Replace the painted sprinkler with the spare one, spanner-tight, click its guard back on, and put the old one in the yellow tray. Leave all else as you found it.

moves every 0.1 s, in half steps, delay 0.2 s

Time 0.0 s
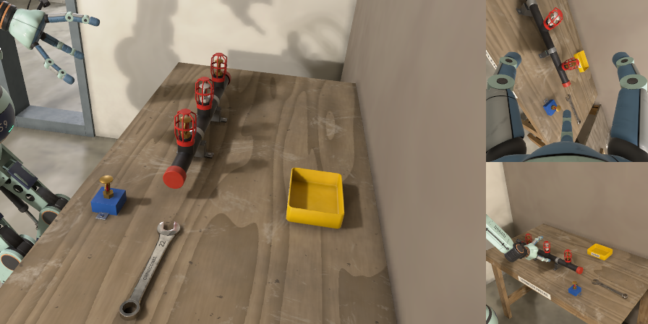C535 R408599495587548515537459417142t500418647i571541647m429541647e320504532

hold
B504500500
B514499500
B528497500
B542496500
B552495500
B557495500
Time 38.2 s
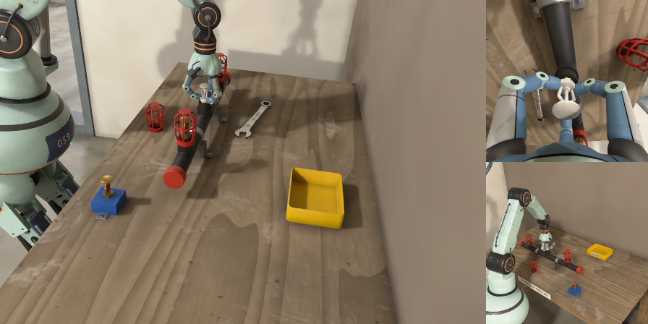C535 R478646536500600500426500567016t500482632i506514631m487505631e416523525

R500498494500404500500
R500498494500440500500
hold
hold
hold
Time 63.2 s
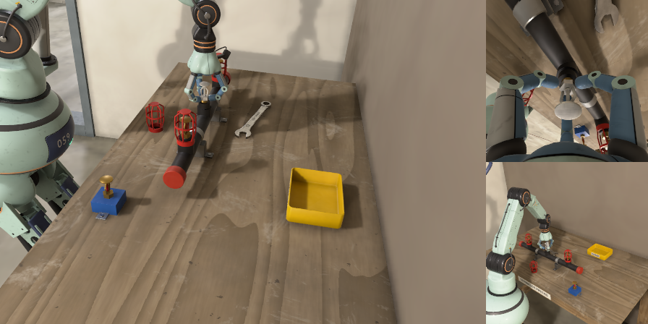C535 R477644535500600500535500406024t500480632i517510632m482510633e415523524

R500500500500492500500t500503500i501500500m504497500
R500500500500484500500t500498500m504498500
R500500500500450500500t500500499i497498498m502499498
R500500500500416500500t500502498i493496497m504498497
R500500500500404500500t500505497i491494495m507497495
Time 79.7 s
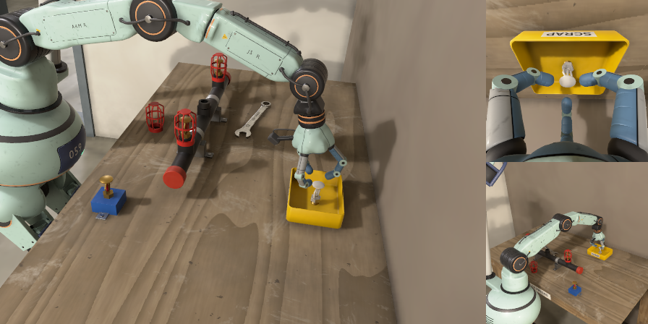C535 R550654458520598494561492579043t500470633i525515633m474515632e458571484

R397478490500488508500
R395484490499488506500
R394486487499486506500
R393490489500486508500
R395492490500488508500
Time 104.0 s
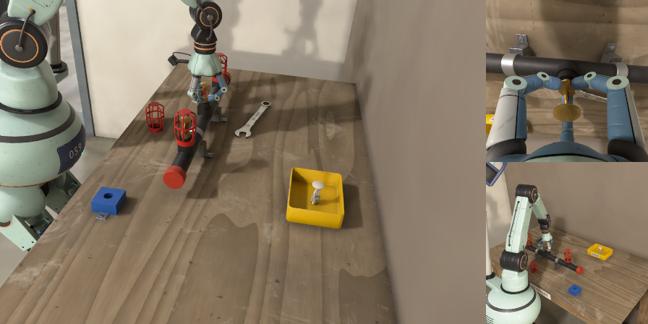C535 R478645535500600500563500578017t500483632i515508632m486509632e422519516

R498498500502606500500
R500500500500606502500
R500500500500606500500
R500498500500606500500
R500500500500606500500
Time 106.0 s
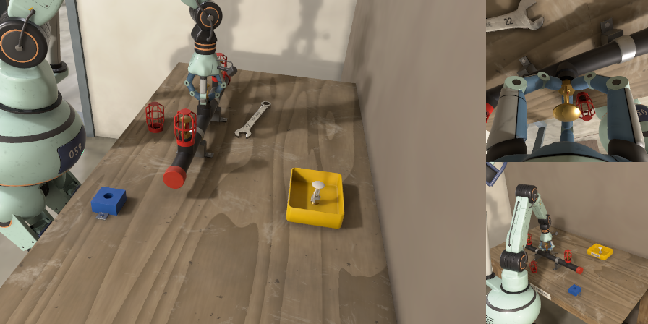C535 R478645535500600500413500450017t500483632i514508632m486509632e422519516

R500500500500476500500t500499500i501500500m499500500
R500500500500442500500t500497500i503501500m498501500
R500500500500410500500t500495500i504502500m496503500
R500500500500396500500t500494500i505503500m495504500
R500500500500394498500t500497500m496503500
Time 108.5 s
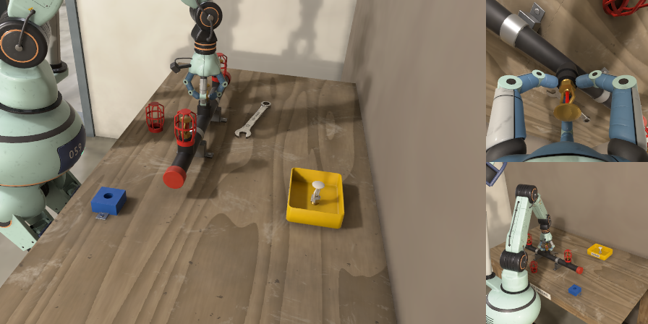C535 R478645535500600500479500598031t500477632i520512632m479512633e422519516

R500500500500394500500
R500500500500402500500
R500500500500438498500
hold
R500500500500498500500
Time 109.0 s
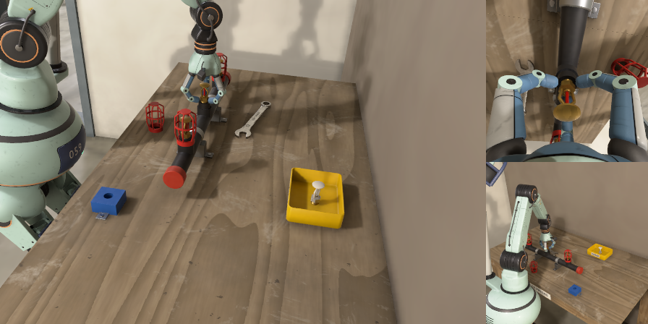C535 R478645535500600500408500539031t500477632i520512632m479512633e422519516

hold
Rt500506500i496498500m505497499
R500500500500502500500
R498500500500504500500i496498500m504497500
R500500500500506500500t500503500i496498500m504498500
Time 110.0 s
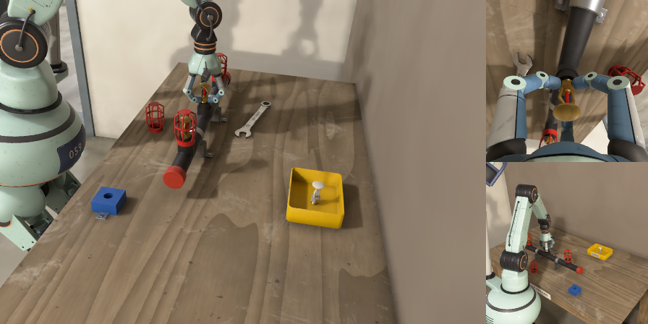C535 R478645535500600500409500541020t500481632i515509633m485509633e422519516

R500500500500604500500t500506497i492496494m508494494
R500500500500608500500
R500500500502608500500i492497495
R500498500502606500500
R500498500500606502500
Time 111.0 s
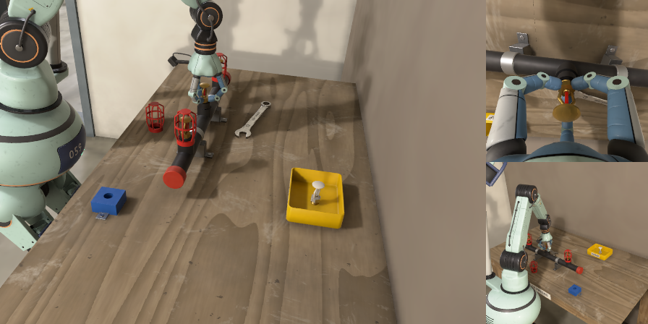C535 R478646535500600499568500573017t500483631i514508631m486509632e422519516

R500500500500608500500
R498498500500608500500
R498500500500610500500
R500500500500608500500
R500498500500608500500
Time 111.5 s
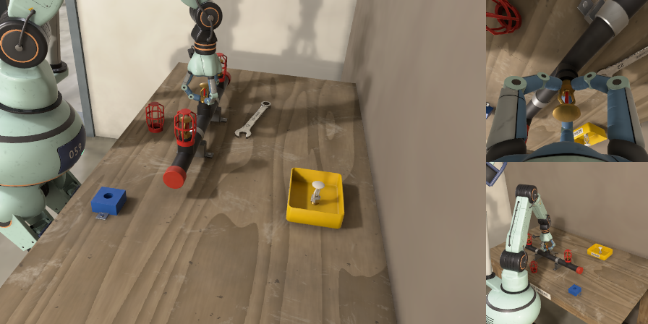C535 R478646535500600500598500480017t500483631i514508632m486509632e423519516

R500500500500606500500
R500500500500608500500
R498498500500608498500
R500498500500606498500
R500500500500608500500
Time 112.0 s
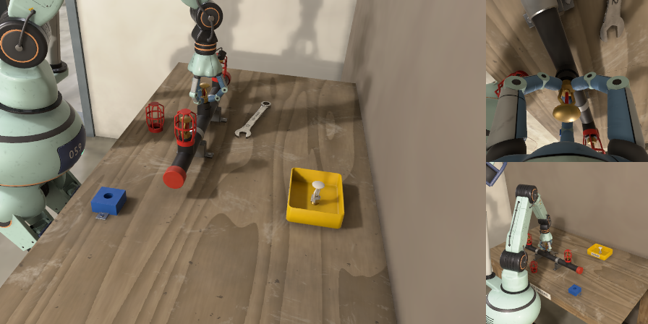C535 R478646535499600500543500410017t500483631i514508631m486509632e423520516

R500500500500608500500
R500498500500606500500
R500498500500608500500
R500500500500600500500
R500500500500562500500
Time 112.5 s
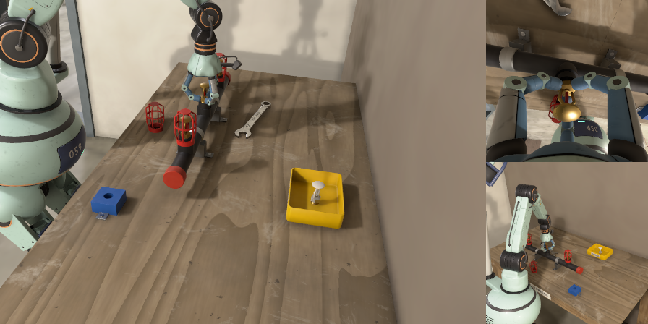C535 R478646535500600500438500421017t500483632i514508632m486509632e423519516

R500498500500524500500t500505497i492498496m508495495
R500498500500504500500
hold
R500500500500498500500t500504498i494498497m506496497
R500500500500490500500t500501499i498499499m502499499
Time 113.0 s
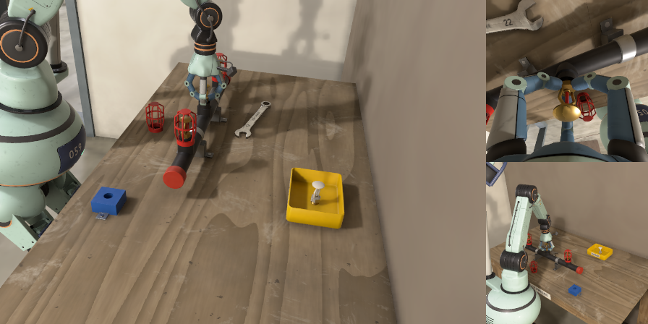C535 R478646535500600500413500451017t500483631i514508632m486509632e423519516

R500500500500476500500t500499500i501500500m499500500
R500500500500442500500t500497500i503501500m497502500
R500500500500408500500t500495500i504502500m496503500
R500500500500394500500
R500500500500392500500
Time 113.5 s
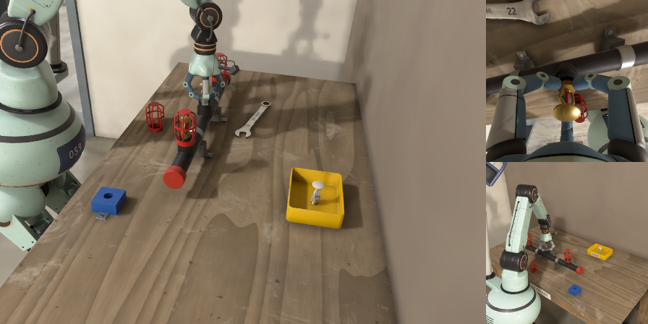C535 R478646535500600500427500432021t500481632i516509632m484509632e423519516

R500500500500392500500i502501500
R500500500500390500500t500499501m499500500
R500500500500390500500m499500500
R500500500500392500500
R500500500500394500500
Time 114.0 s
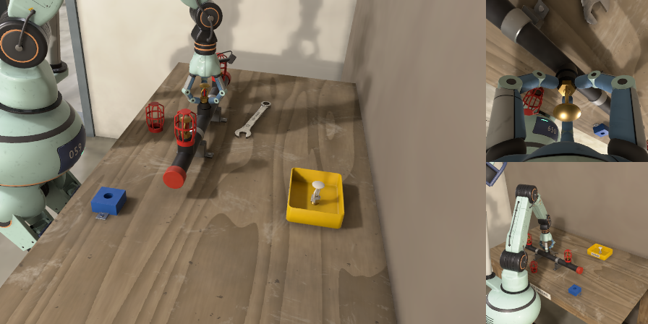C535 R478646535500600500530500405030t500477632i520511632m481512632e423519516

R500500500500392500500
R500500500500392500500
R500500500500392500500
R500500500500392500500
R500500500500392500500
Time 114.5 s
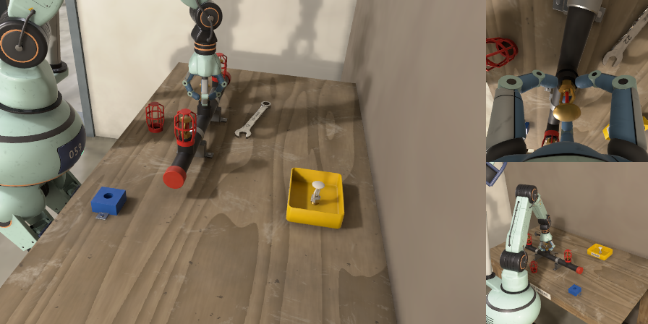C535 R478646535500600500597500477030t500477633i520511632m480512632e423519516

R500500500500392500500
R500500500500392500500
R500500500500392500500
R500500500500392500500
R500500500500392500500
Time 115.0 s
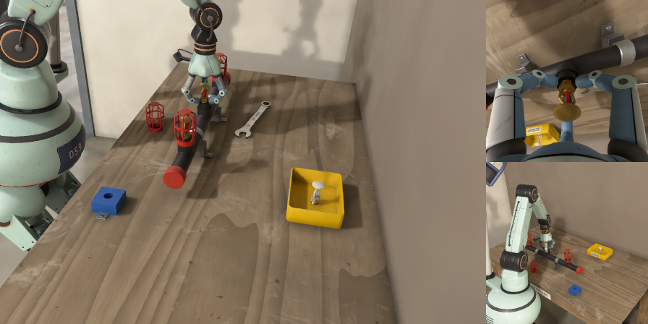C535 R478646535500600500570500572030t500477633i520511632m480512632e423519516

R500500500500392498500
R500500500500394498500
R500500500498392500500
R500500500498390500500
R500500500500392500500
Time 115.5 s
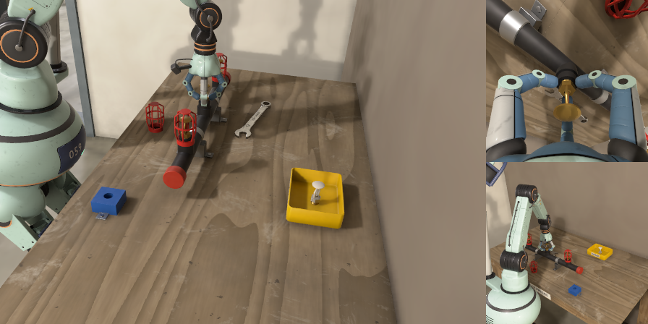C535 R478646535500600500475500597030t500477633i520511632m480512632e423519516

R500500500500392500500
R500500500500400500500
R500500500500438500500
hold
hold
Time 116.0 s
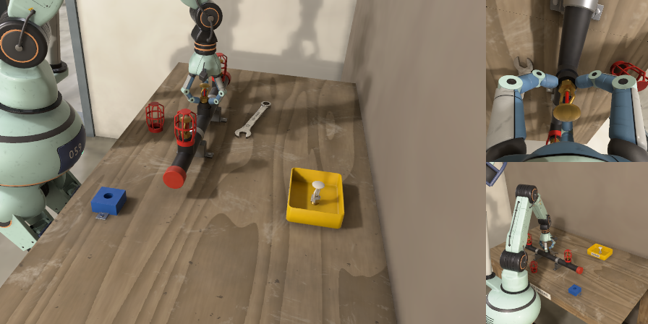C535 R478646535500600500406500535030t500477633i520511632m480512632e423519516

R500500500500500500500
hold
Rt500506500i496498500m504497500
R500500500500502500500
R500500500500504500500i496498500m504497500
R500500500500506500500t500504500i496498500m504498500
R500500500500508500500t500498500i496498500m504498500
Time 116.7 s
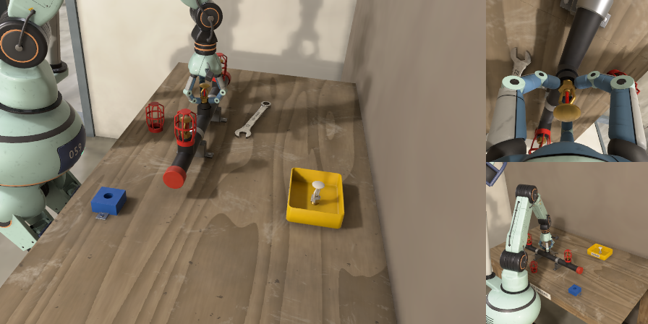C535 R478646535500600500405500531022t500482633i517510632m483510633e423519516

R500500500500508500500t500499499i499500499m501500499
R500500500500516500500t500502498i497498497m504498497
R500500500500550500500t500506497i493496495m507496495
R500500500500584500500t500507497i491495495m509495494
R500500500500600500500m508494494
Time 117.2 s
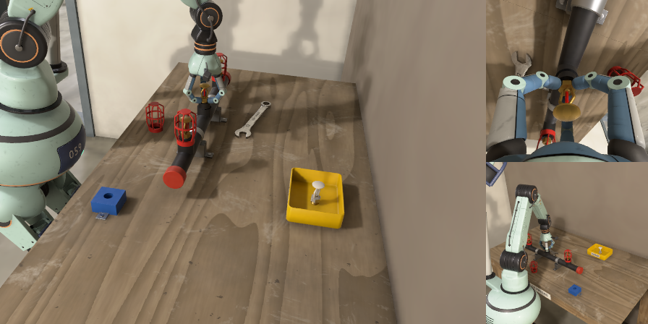C535 R478646535500600500410500544019t500482632i515508632m485509632e423519516

R500500500500602500500t500505497i492497495
R500500500500604500500
R500500500500602500500
R500500500500604500500
R500500500500602500500
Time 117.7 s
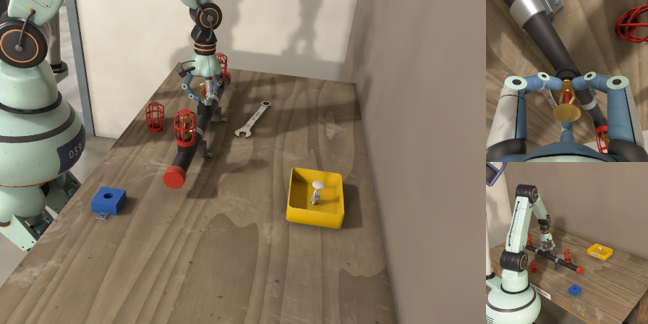C535 R478646535500600500474500597017t500483632i514508632m486509632e423519516

R500500500502602500500
R500500500502604500500
R500500500500604500500
R500500500500602500500
R500498500502602500500
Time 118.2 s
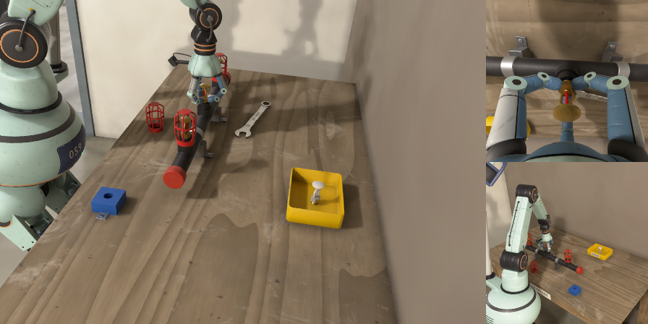C535 R478646535500600500573500568017t500483632i514508631m486509632e423519516

R500498500502602500500
R500500500500604500500
R500500500500604500500
R500498500500604500500
R500500500500602500500
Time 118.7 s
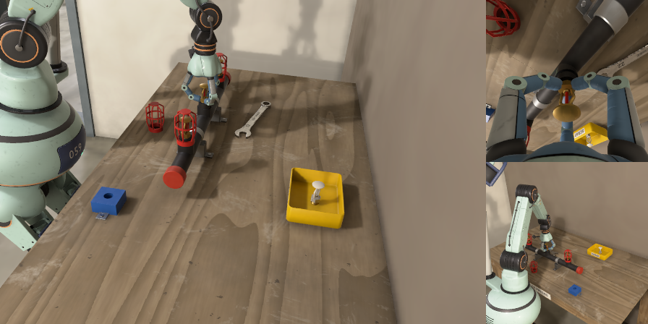C535 R478646535500600500598500478017t500483632i514508631m486509632e423519516

R500500500502602500500
R498498500502604500500
R500500500500604500500
R500500500500604500500
R500498500500602500500
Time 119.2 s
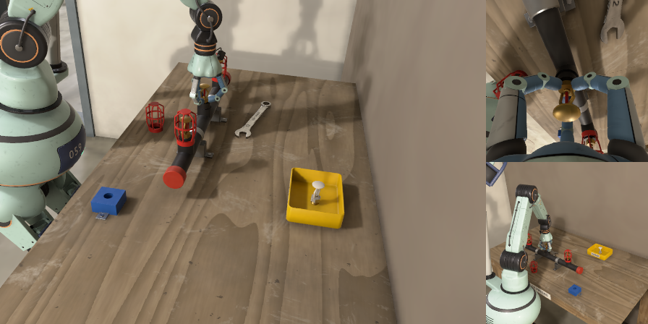C535 R478646535500600500536500407017t500483632i514508631m486509632e423520516

R500500500500598500500i492498495m507494495
R500500500500578500500
R500498500500558500500
R500498500500548500500
R500500500500544500500
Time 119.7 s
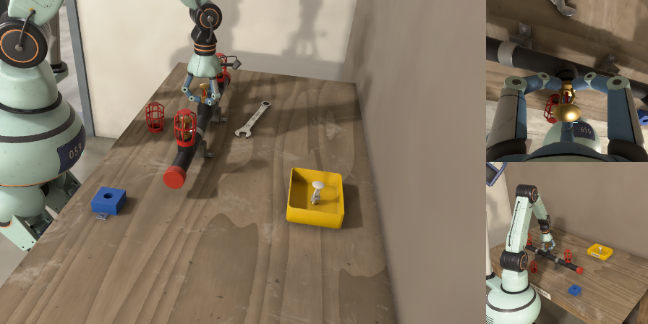C535 R478646535500600500453500412017t500483632i514508631m486509632e423520516

R500500500500546500500
R500498500500542500500
R500498500500526500500
R500500500500496500500
hold
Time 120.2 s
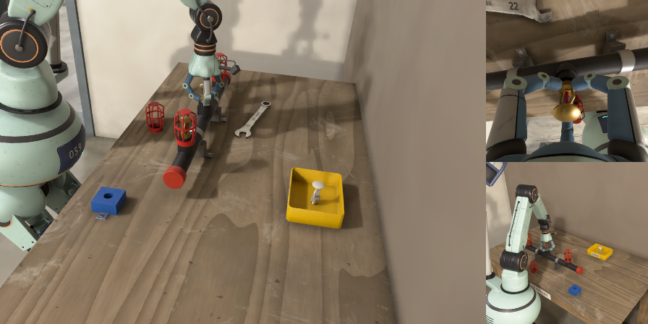C535 R478646535500600500422500437017t500483632i515507631m487510632e423520516

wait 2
Ri491499496
Rt500504497i492499496m505494496
Rt500502499i497500499m502497499
R500498500t500499500i501500500m499500500
R500496500t500497500i502501500m498501500
R500496500t500495500i504502500m496502500
R500492500t500486501i512508500m487507499
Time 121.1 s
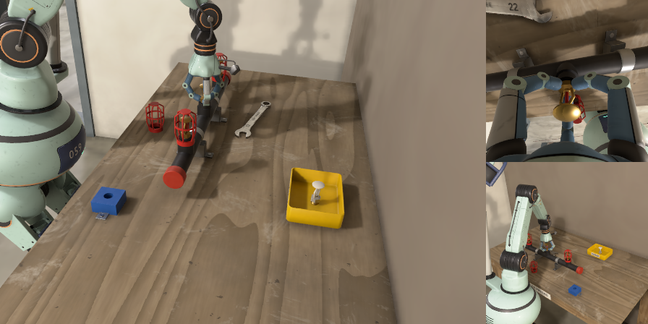C535 R478646535500600500425500434019t500482632i516508632m486510632e423519516

R500488500m488506500
R500484500i508506500
R500478500t500498500m496501501
R500466500
R502452500
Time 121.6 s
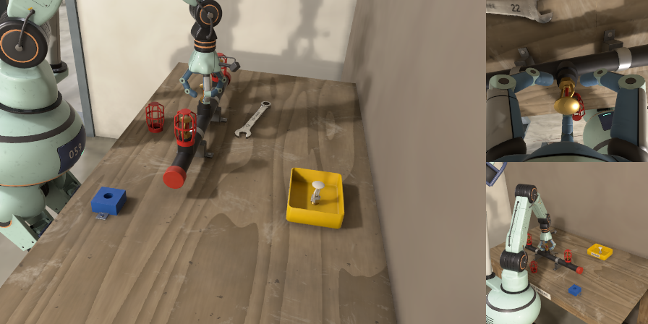C535 R478643535500600500425500434047t500468633i527516632m473516632e420518516

R511444507500492500500i500500501
R523444516500478502500
R540456529501460502500
R556472539501448502500
R565486546501442502500
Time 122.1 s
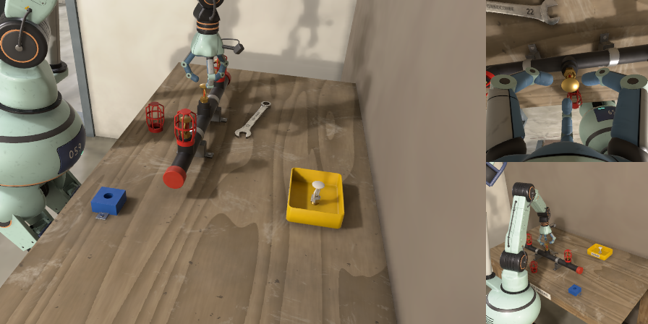C535 R481629538500600500433500426048t500468633i528516633m472516633e417516515

R568494548502438500500
R568504548502438500500
R569512547504438501500
R567520546504438501500
R562528547504436501500
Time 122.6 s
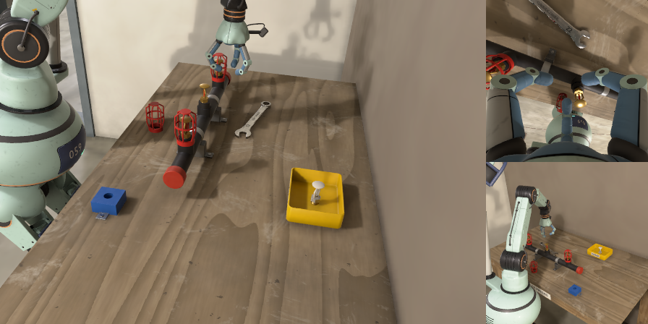C535 R499627550497600501484500401048t500468633i528516633m472516633e431527523

R556540546504436499500
R551550542504438499500
R543558540504438499500
R536566538504438499500
R528570534506438500500
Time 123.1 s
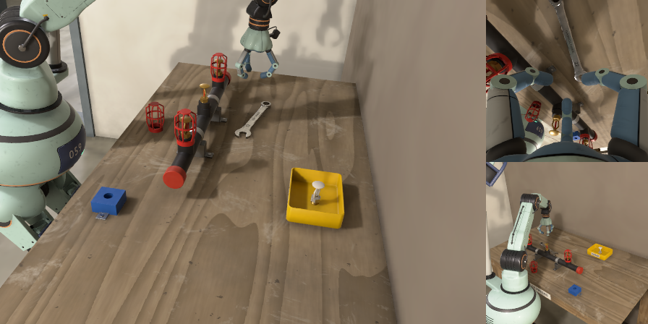C535 R515637563494600502543504410048t500468633i528516633m472516633e445546531

R523574531506438500500
R518570525504444499500
R513562520504450499500
R511546513504462499500
R506530508504476499500
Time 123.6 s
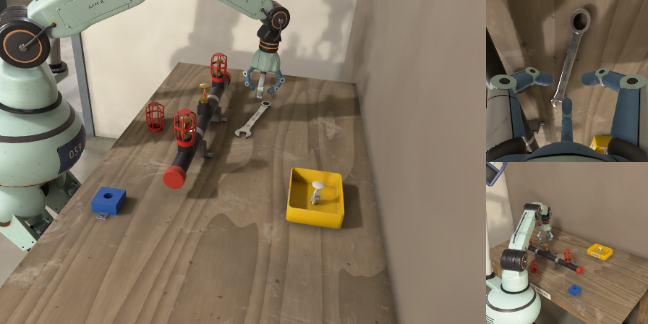C535 R521654571492600502582508443048t500468633i528516633m472516633e452561537

R503518505502486499500
R501510502500492500500
R501504502
hold
hold
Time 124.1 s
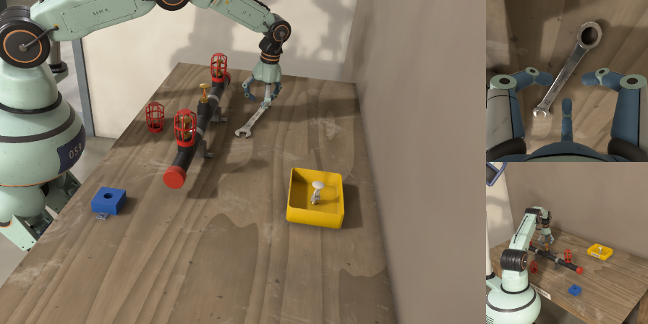C535 R523663573492600503593509464048t500468633i528516633m472516633e454569539

R502522499
R504544501
R502548500
R502540500
R500528500
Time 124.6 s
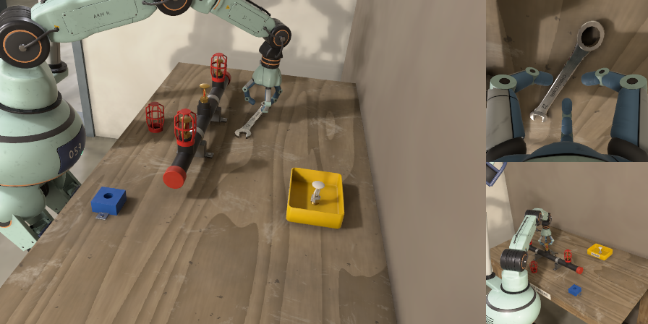C535 R524669574492600503593509463048t500468633i528516633m472516633e456574539

R500518500
R500508500
hold
hold
Rt500516502
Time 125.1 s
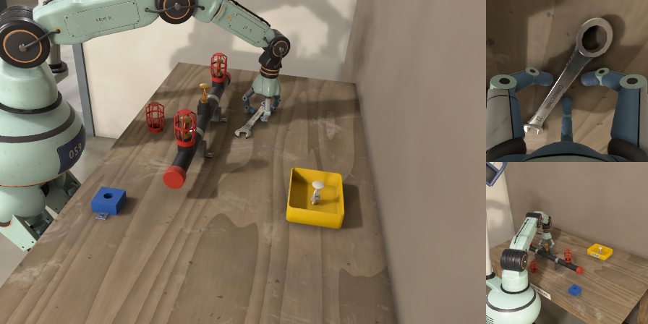C535 R524674573492600503593509463048t500468633i528516633m472516633e456577539

Rt500515507
Rt500521500
Rt500524494
Rt500528485
Rt500528482
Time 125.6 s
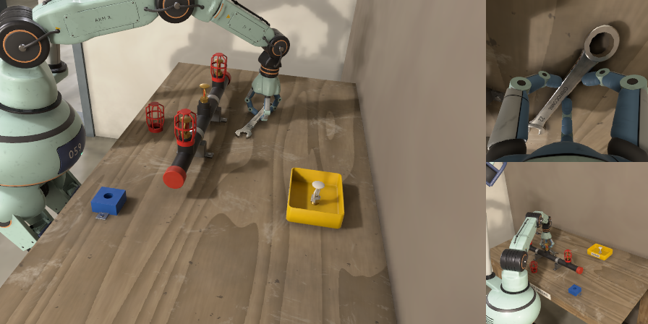C535 R523674574492600503593509463038t500484637i528518633m472517633e456577539

Rt500528481i500493499
Rt500527480m500492499
Rt500527479m501491499
Rt500527479
hold
